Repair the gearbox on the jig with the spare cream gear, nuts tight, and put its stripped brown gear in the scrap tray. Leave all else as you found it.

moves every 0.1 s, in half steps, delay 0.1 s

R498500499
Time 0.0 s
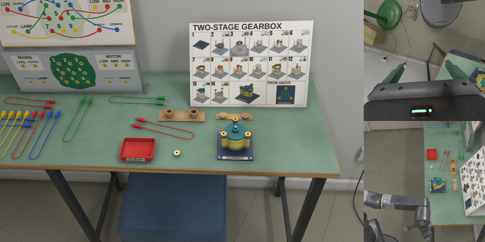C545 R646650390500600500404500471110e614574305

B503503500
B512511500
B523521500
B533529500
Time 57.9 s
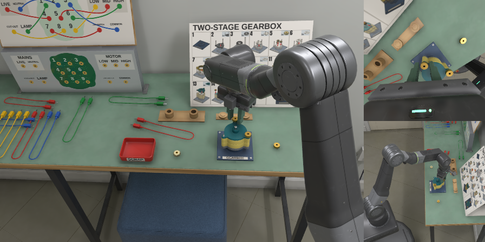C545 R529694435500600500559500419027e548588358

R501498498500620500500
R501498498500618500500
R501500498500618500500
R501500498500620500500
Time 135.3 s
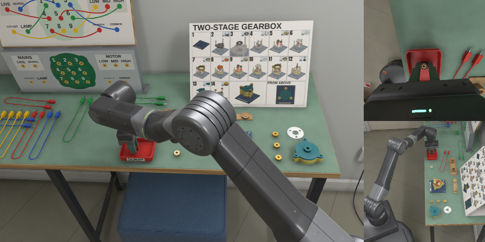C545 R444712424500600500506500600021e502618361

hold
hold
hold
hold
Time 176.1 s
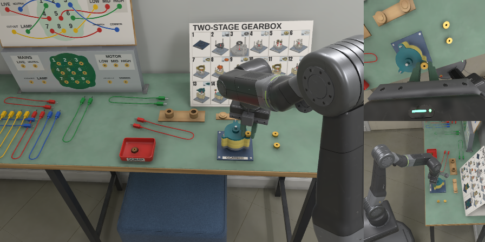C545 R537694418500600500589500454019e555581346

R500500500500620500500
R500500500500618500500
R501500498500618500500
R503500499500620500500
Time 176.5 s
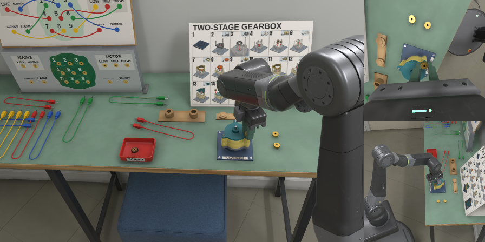C545 R536694419500600500508500400019e554581346

R503500499500620500500
R503500499500620500500
R503500499500620500500
R503500499500620500500
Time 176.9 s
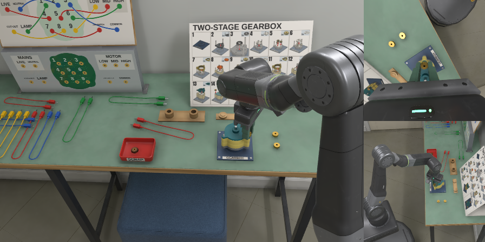C545 R536694419500600500427500432019e554581346

R503500499500618500500
R503500499500618500500
R503500499500620500500
R504500497500620500500
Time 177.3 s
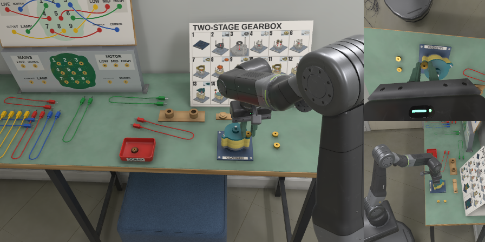C545 R537694419500600500400500504019e554581346

R502500496500620500500
R502500496500620500500
R502500496500618500500
R502500496500618500500
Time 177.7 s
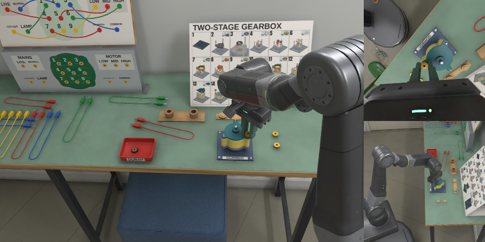C545 R537694419500600500450500587019e555581346

R502500496500620500500
R502500496500620500500
R501500498500612500514
R501500498500570500508
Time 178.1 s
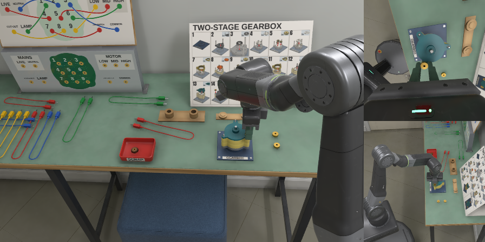C545 R537694418500600500535500594019e555581346

R501500498500524500500
hold
hold
hold
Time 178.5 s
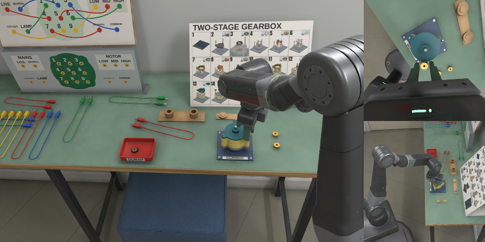C545 R537695418500600500545500589027e555581346

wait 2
R501498498500450500500
R501498498500400500500
R501498498500382500500
R501498498500382500500
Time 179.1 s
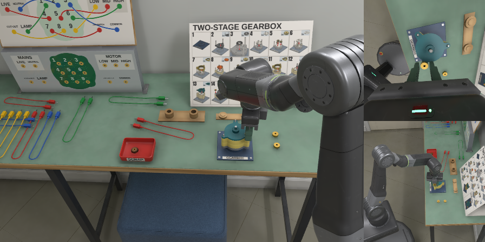C545 R537694418500600500499500600027e555581346

R501498498500382500500
R501500498500380500500
R501500498500380500500
R500498500500380500500
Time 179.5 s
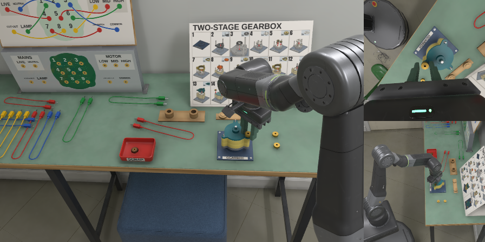C545 R537695418500600500421500561027e555581346

R500498500500382500500
R501498498500382500500
R501500498500380500500
R501498498500380500500
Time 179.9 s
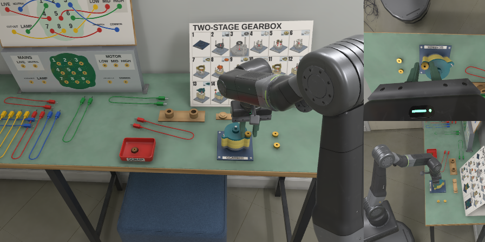C545 R537694419500600500403500476027e555581346

R501498498500380500500
R501498498500382500500
R501500498500382500500
R501500498500380500500
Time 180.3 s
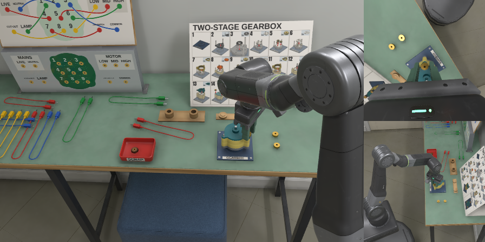C545 R537694419500600500448500415027e555581346

R501498498500380500500
R499498497500380500500
R499498497500382500500
R501498498500382500500
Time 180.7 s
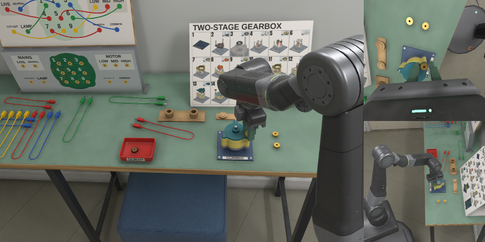C545 R537694418500600500535500406027e554581346

R500498500502380501500
R500498500502380501500
R501498498500380500500
R501500498500390500474
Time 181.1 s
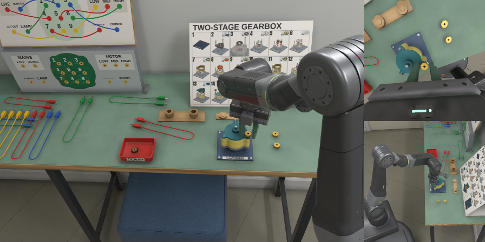C545 R537694419500600500595500469027e555581346

R501500498500432500500
R501498498500476500500
R501498498
hold
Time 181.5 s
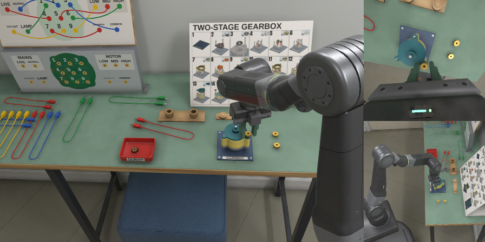C545 R537694419500600500598500521020e554581346

hold
hold
hold
R501500498500550500500
R501500498500600500500
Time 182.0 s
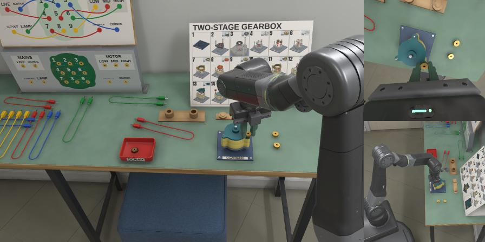C545 R537694419500600500600500507019e554581346

R501500498500616500500
R501500498500618500500
R501500498500620500500
R501500498500620500500
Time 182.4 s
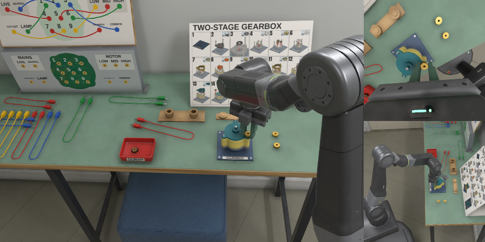C545 R537694419500600500568500427019e554581346

R501500498500618500500
R501500498500618500500
R501500498500620500500
R501500498500620500500
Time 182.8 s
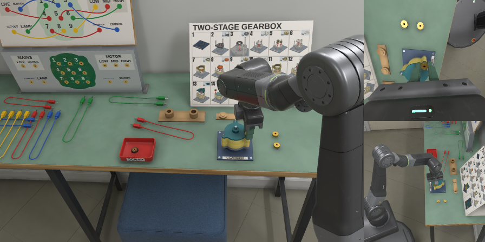C545 R537694419500600500485500401019e554581346

R501500498500620500500
R501500498500620500500
R501500498500620500500
R501500498500618500500
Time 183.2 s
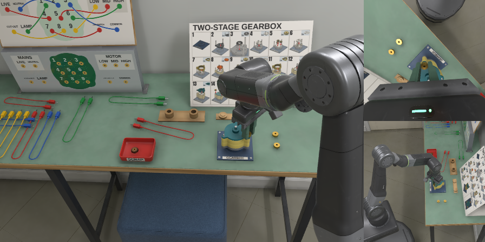C545 R537694419500600500419500441019e555581346

R501500498500618500500
R501500498500620500500
R501500498500620500500
R501500498500620500500
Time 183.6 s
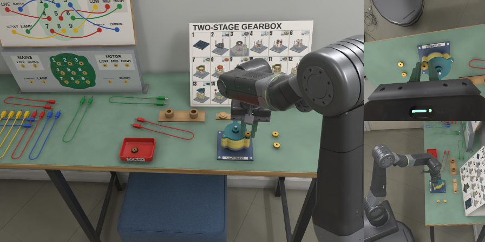C545 R537694419500600500407500537019e555581346

R501500498500620500500
R501500498500618500500
R501500498500618500500
R501500498500620500500
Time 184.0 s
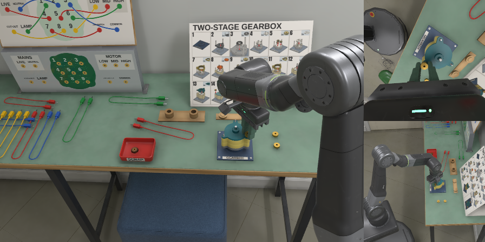C545 R537694419500600500460500592019e555581346

R501500498500620500500
R501500498500612500514
R501500498500570500508
hold
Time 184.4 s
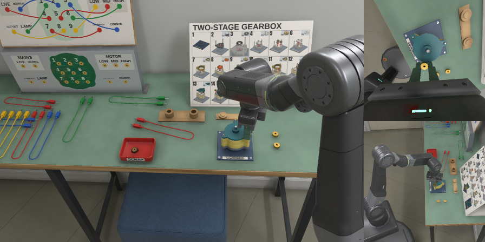C545 R537694419500600500543500590019e554581346

hold
R501498498500500500500
hold
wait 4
R501500498500450500500
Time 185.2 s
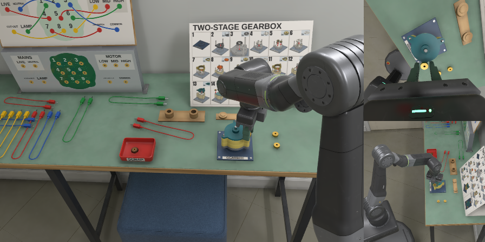C545 R537694419500600500545500589027e554581346

R501500498500400500500
R501498498500382500500
R501498498500382500500
R501498498500380500500
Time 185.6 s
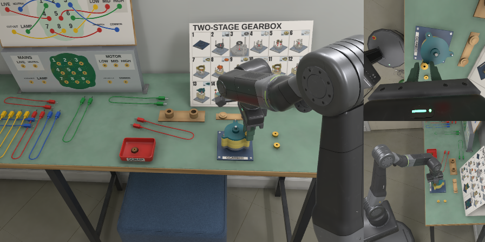C545 R537694419500600500466500594027e554581346

R501500498500380500500
R501498498500382500500
R501498498500382500500
R501498498500380500500
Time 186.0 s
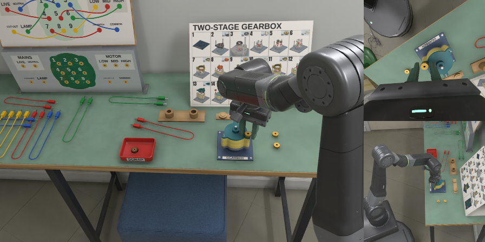C545 R537694418500600500409500542027e554581346

R501500498500380500500
R501500498500380500500
R501498498500380500500
R501498498500382500500
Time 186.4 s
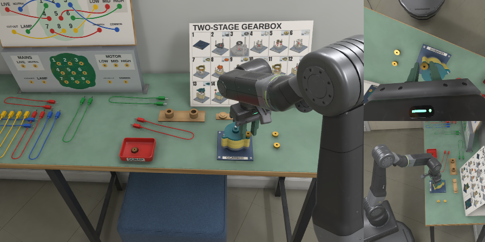C545 R537694418500600500416500445027e555581346

R501498498500382500500
R501500498500380500500
R501500498501380498500
R501498498501380498500
